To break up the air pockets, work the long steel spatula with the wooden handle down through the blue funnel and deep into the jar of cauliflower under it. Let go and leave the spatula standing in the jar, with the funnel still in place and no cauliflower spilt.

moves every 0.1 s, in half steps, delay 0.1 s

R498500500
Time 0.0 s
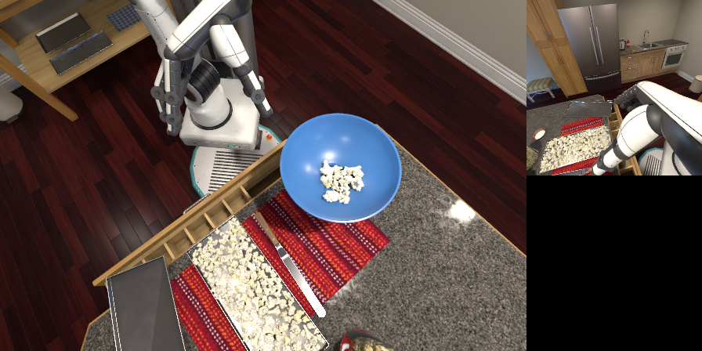C569 R474597315512578438401504485137t521485675i530648677m506649678r482650673l460647646e416588413

R496502496500496502500t500506501i500494501m500494500r500494500l500496502
R493508492501488508500t500511501i500489501m500488500r500488500l500492504
R489516485499480512500t500511501i500488500m500488500r500488500
R486520479497474516500t500512500i500489500m500488500r500488500
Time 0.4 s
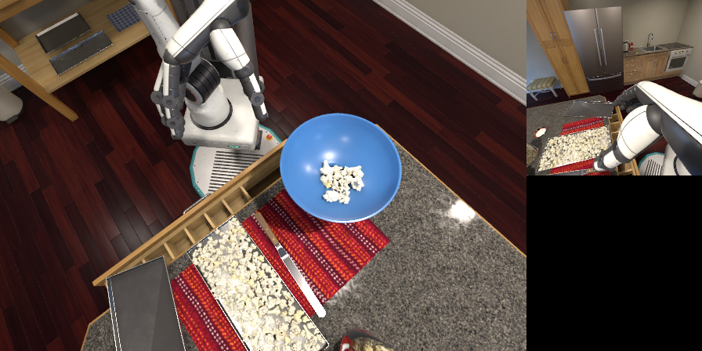C569 R473599313513578439403498477121t521495677i530637678m506638678r482638673l460640649e414589415

R488524475497470520500t500512500i500488500m500488500r500488500l501497502
R490528473497468520500t500512500i500488500m500488500r500488500l501496502
R494530468495468520500t500512500i500488500m500488500r500488500l500496502
R496530470493468521500t500511500i500488500m500488500r500488500l500494503
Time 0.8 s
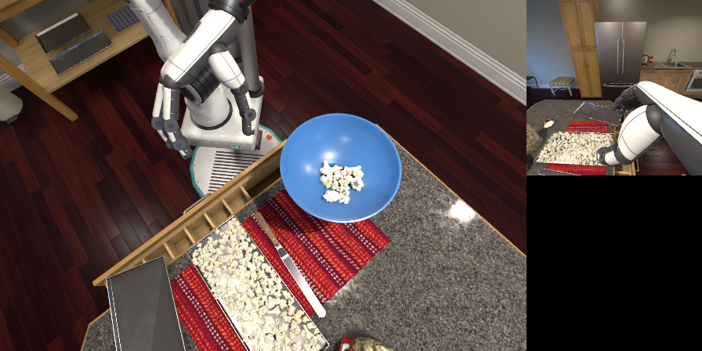C569 R472605307515580441412484455091t521510677i530621678m506623678r482623673l461636652e408591420

R498534468493468521500t500510500i500488500m500488500r500488500l500492503
R498534470495468518500t500509500i500488500m500488500r500488500l501490503
R500536470495468520500t500509500i500488500m500488500r500488500l500489501
R502536470493470521500t500509500i500489500m500488500r500488500l499492499
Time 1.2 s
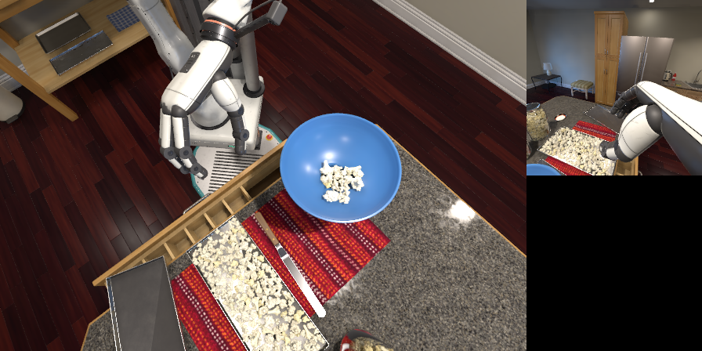C569 R472612301517580443427472438066t521521677i530607678m506609678r482609673l462622656e405593426

R502536470491470521500t500509500i500495500m500495500r500495500l499495498
R502538472491470521500t500509500i500496500m500495500r500496500l500493499
R502540474491470521500t500503499i500496499l500488500
R502540476493470521500t501514497i500490498m500493499l500487500
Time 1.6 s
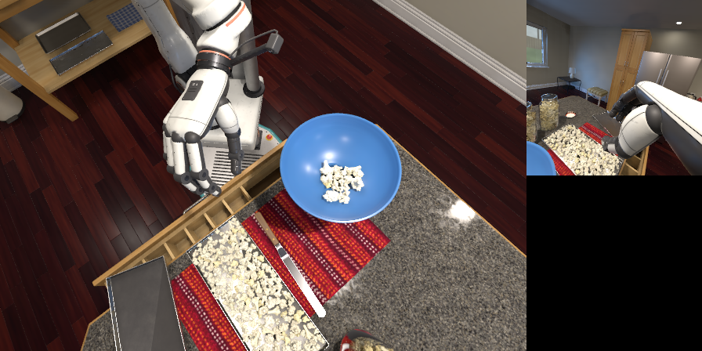C569 R473620295517581443448458425046t521532677i530599678m506599678r482600673l461612655e405596432

R502540478493470521500t500502500i500501500m500499500l500498500
R503540480491470521500t500508499i500498500m500498499l500497500
R503542482492470523500t499495501i500505501m500503500
R501540484492470523500
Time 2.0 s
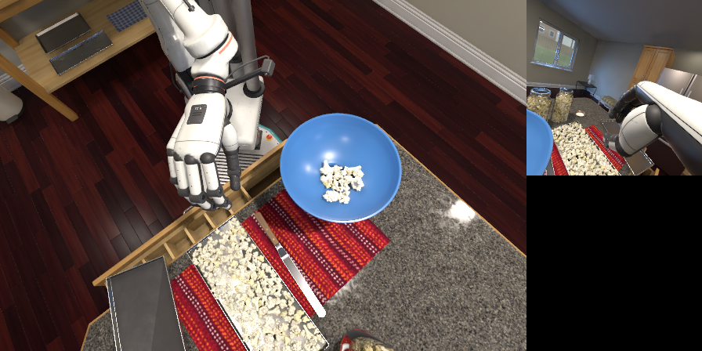C569 R474630289516581443478447418035t522539675i530595677m506596677r482599673l461603655e409597439

R501540486492470523500
R501540488492472523500t500498501
R501540492494472523500
R500540494494472523500
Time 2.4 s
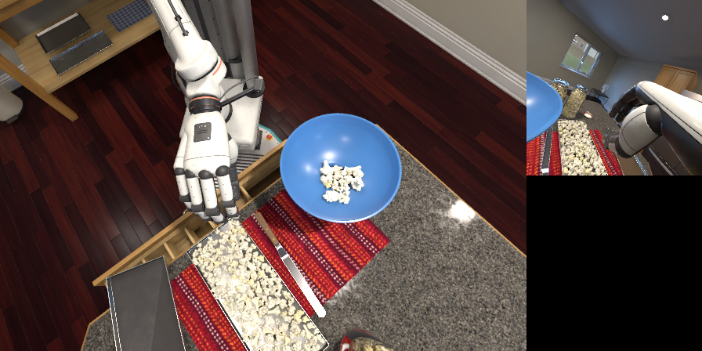C569 R475639286513581443506442419043t521534677i530598678m506598678r482599673l461602655e414597442

R500540494492472523500
R500540496492470523500
R500540498494470523500
R498538498494472523500
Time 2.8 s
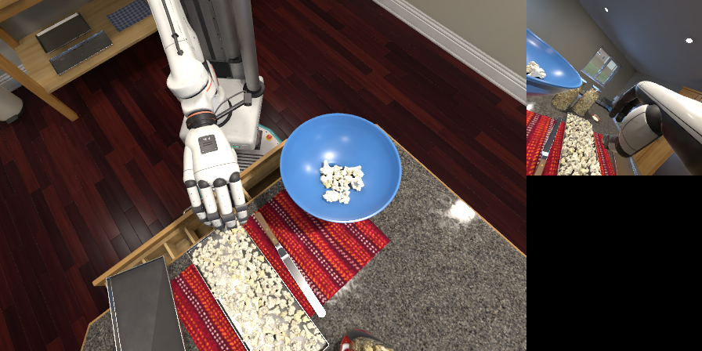C569 R475648285512580441534441427043t521534677i530598678m506598678r482599673l461602655e421596442

R498540500496472522500
R500538502494470523500
R502540504494470523500
R500538504495470520500
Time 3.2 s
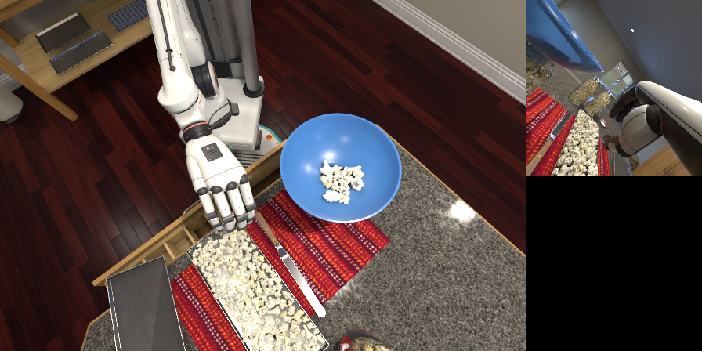C569 R476656286511579439559446440043t521534677i530598678m506598678r482599673l461602655e426594439

R500538504495470520500
R500538504495470520500
R500538506495470520500
R500536506495470520500
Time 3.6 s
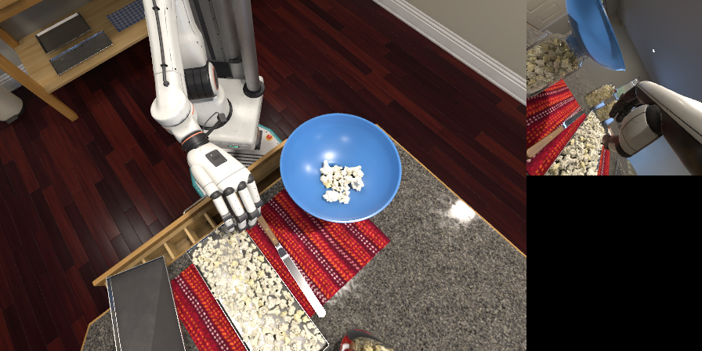C569 R476665287512578438579455458043t521534677i530598678m506598678r482599673l461602655e431591433

R501536508495468520500
R501536508497468518500
R500534506497468518500
R500532504495468518500
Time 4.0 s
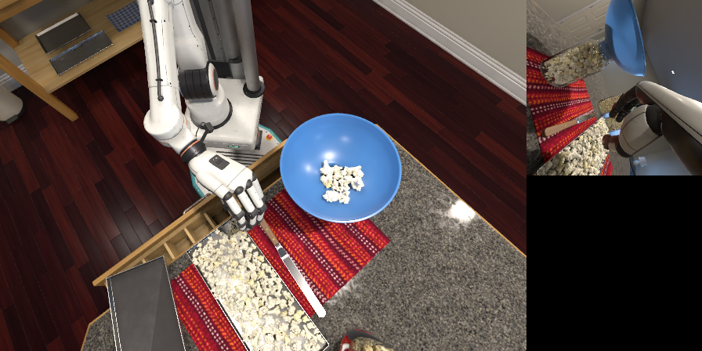C569 R477671289515578439591465478043t521534677i530598678m506598678r482599673l461602655e433589427

R500534504495468516500
R500532504497466516500
R500532504497466516500
R502532502497466514500
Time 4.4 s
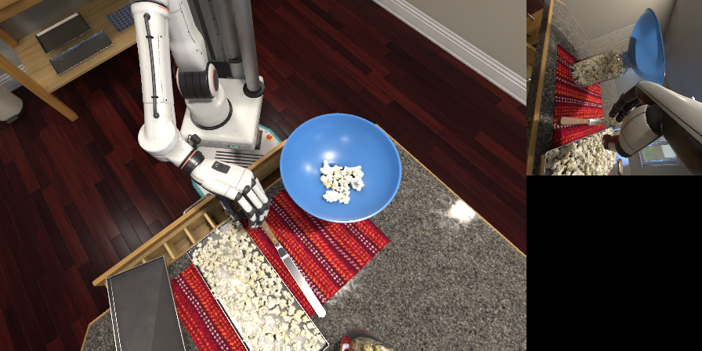C569 R477679290521577440598479506043t521534677i530598678m506598678r482599673l461602655e434586414

R502534502497466514500
R502534500495466514500
R504532498495466514500
R506534496495466514500
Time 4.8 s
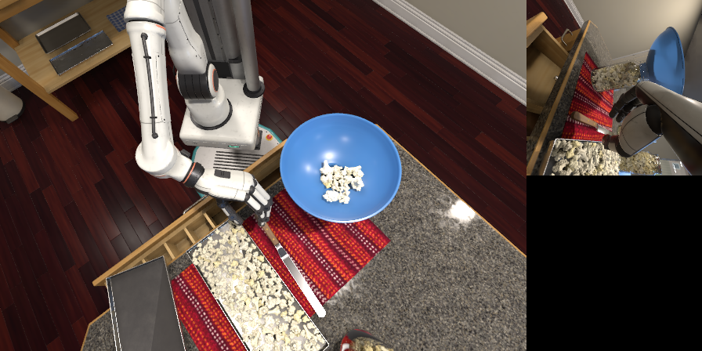C569 R479687290527578443594490532043t521534677i530598678m506598678r482599673l461602655e433586401

R506532494497468512500
R504530494497472510500
R504522496499478508500
R504516498498484504500
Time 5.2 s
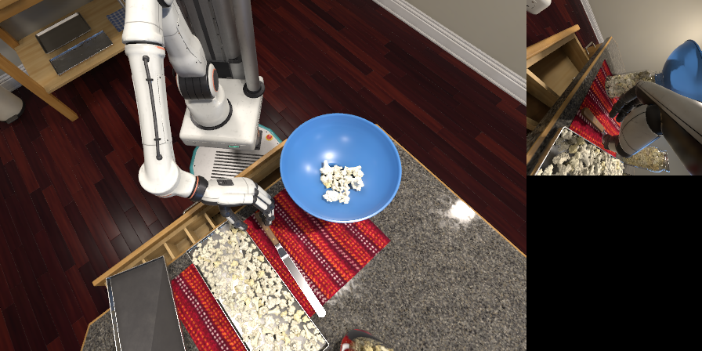C569 R480693289532579447586498550043t521534677i530598678m506598678r482599673l461602655e433586392

R502508498498492502500
hold
R498498502
R498498502500500500500
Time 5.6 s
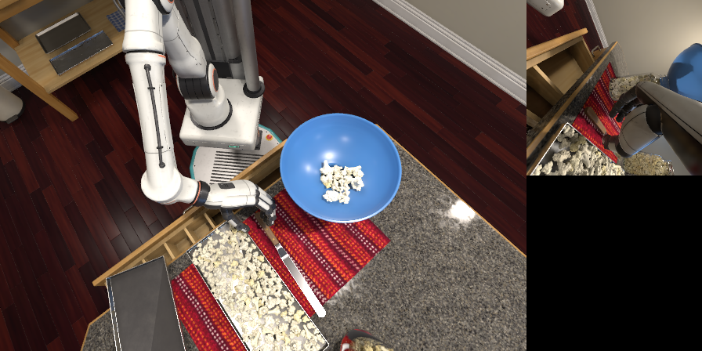C569 R481695288534579449584500555043t521534677i530598678m506598678r482599673l461602655e433587388

hold
R506502500
R518508497502500502500
R529518492504498504500
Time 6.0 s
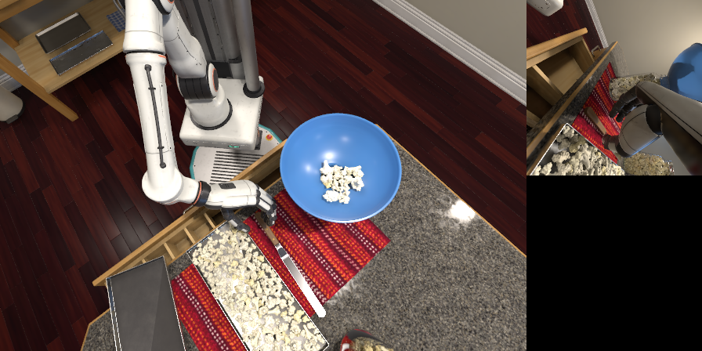C569 R482696288534579449583500555043t521534677i530598678m506598678r482599673l461602655e433587387

R537524487506498504500
R533530490504498502500
R523532490502500502500
R512530497
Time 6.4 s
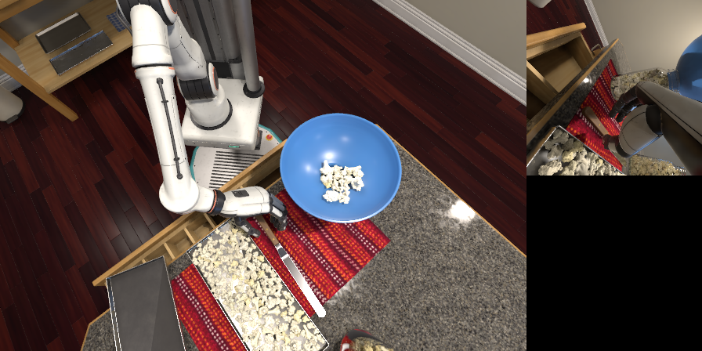C569 R489702286532582452583500556043t521534677i530598678m506598678r482599673l461602655e435589380

R504522500
R500512500
R498504500
hold
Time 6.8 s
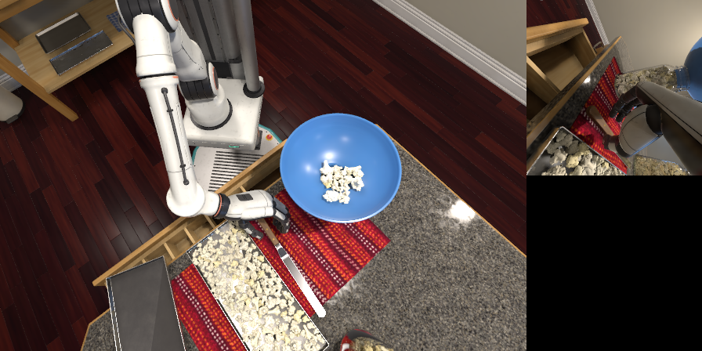C569 R490706285532582453583500556043t521534677i530598678m506598678r482599673l461602655e436590376

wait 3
R498498502
R498496504
hold
hold
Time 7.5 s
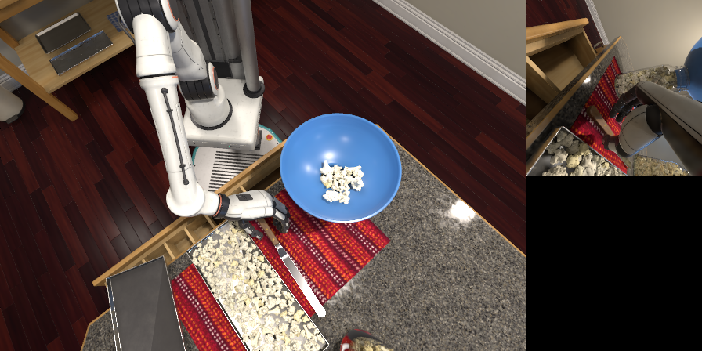C569 R490706285532582452583500556043t521534677i530598678m506598678r482599673l461602655e436590377

hold
R498500500
R496504500
R496506500
R498508500500502500500
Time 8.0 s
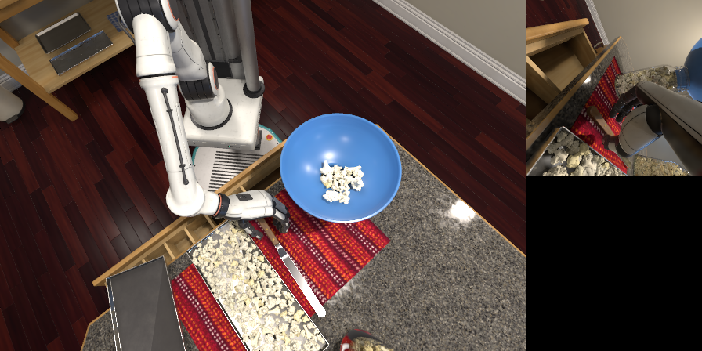C569 R490707285532582452583500556043t521534677i530598678m506598678r482599673l461602655e436590376

R498508500
R498508502
R498508502
R498508502
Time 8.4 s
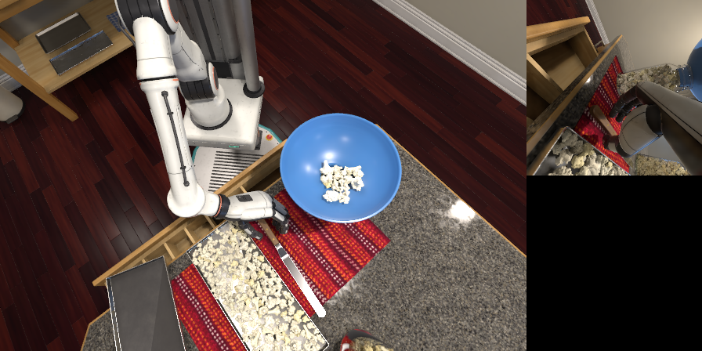C569 R490709285531582452583500555043t521534677i530598678m506598678r482599673l461602655e436590375

R498508502
R498508500
R498508500
R498508502
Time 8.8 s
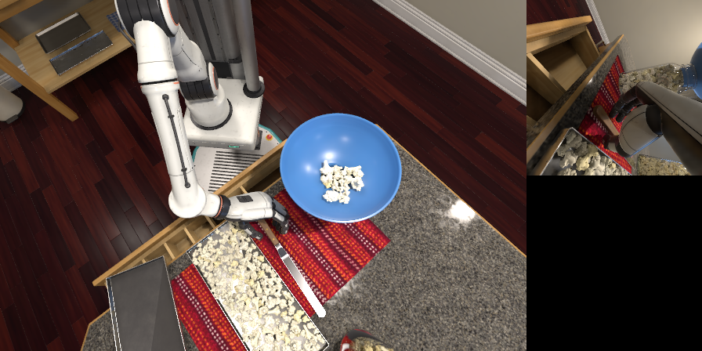C569 R490711285531582452583500555043t521534677i530598678m506598678r482599673l461602655e436591374

R498498502
hold
R500498500
hold
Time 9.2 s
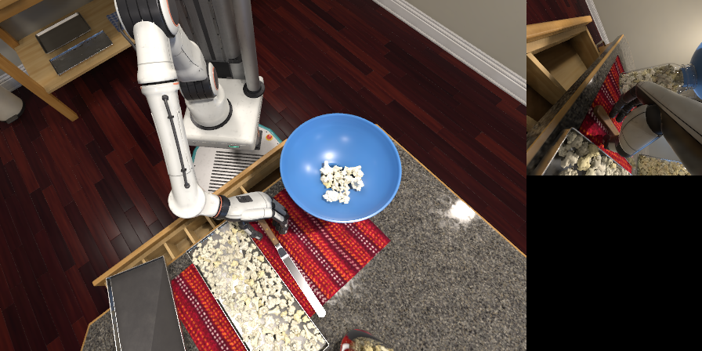C569 R489711285532582452583500555043t521534677i530598678m506598678r482599673l461602655e436591374

hold
hold
Rt500502500r500499500l500499500
Rt500506500i500496500m500496500r500495500l500495500
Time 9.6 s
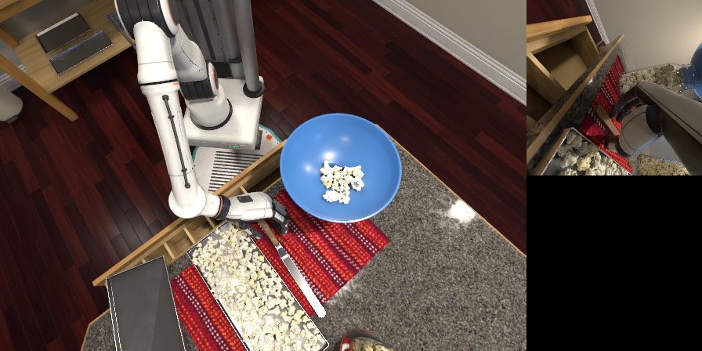C569 R490711285531582452583500555043t521534677i530598678m506598678r482599673l461602655e436591374

Rr500495500
Rt500505500i500496500m500496500r500495500l500495500
Rt500505500i500495500m500496500r500495500l500495500
Rm500496500r500495500l500495500
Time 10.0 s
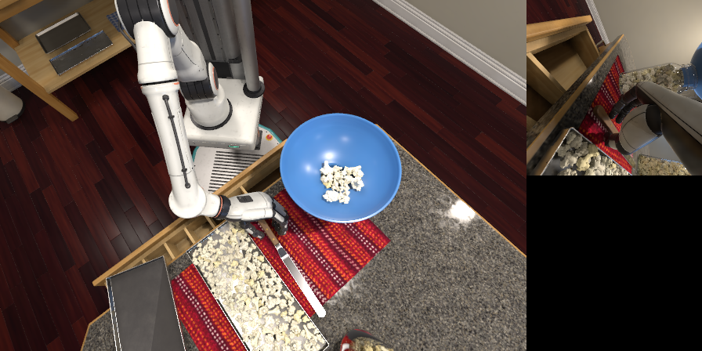C569 R490711285531582452583500555032t521541677i530595678m506594678r482593673l461596655e436591374

Rt500504500i500495500m500496500r500495500l500495500
Rt500504500i500494500m500496500r500495500l500495500
Rt500505500i500494500m500496501r500495500l500495500
Rt500505500i500494500m500496501r500495500l501495500
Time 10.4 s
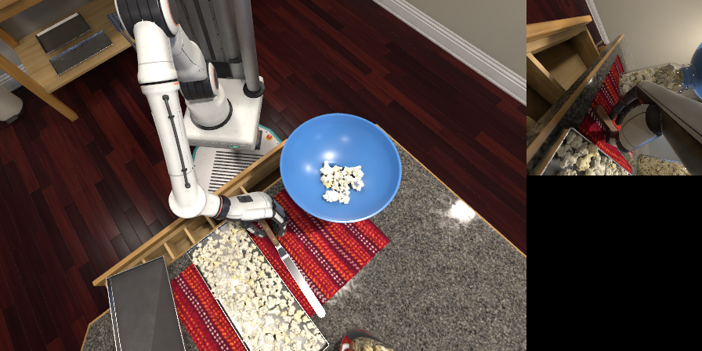C569 R490711285531582452583500555023t521545677i529590678m506589678r482587673l460590655e436591374

Rt500505500i500493500m500495500r500495500l501495500
Rt500500499i500498499m500494499r500495500l500495500
Rt500505498i500495498m500498499r500496500l500496500
Rt502521494i500487496m500495498r500497500l500497500
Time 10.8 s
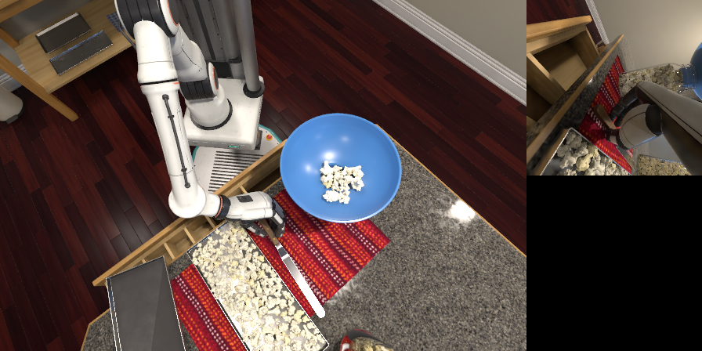C569 R490711285532582452583500555017t521547677i529586679m506584678r482580673l461583655e436591374

Rt503534488i499481494m500492496
Rt505540483i499477491m501489495
Ri499476491
R498492500
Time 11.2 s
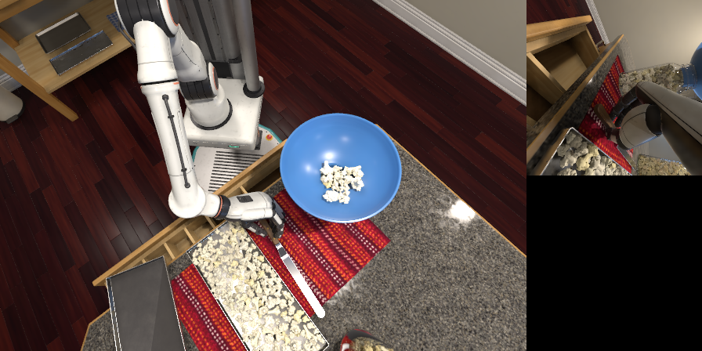C569 R490711285532582452583500555013t521551676i530586679m505584677r482578673l461581655e436590374

R498482502t505537484
R500466502t504532487i498477492m500490496
R500450502t503525491i498481494m500492497
R498440502t504526490i498480493
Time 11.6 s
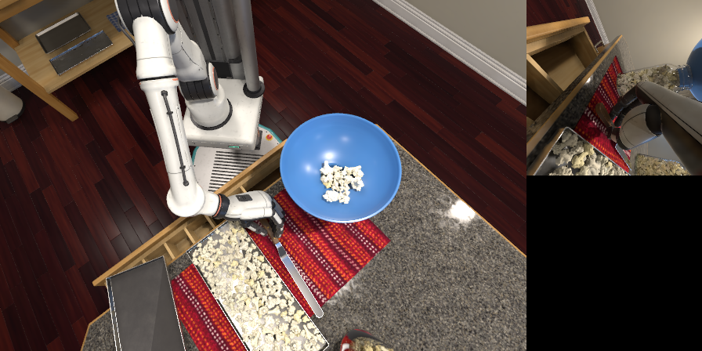C569 R490707285531582452583500555012t521553676i531587679m506584678r482578673l461581655e436590376

R498438500t504528489i498479492m500491496
R500448500t504532487i498476491m500490495
R500460502t505535485i498474490m500489495
R498478502m501488495
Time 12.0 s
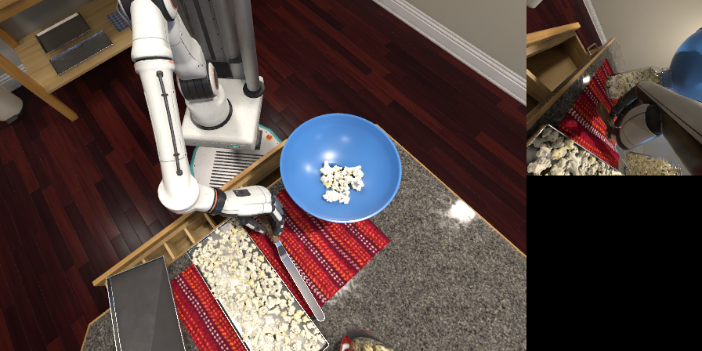C569 R490695285531582452583501555012t520553676i531588679m505584678r482578673l461581655e435588383

hold
R498498500
hold
hold
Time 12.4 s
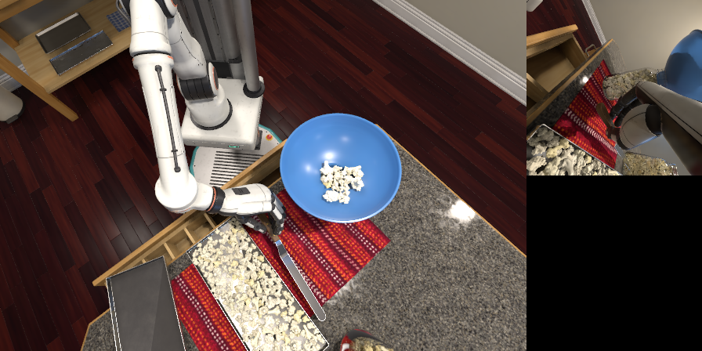C569 R490692285531582452583500555012t520554675i531588679m506585679r482578673l461581655e435588384

hold
hold
hold
hold
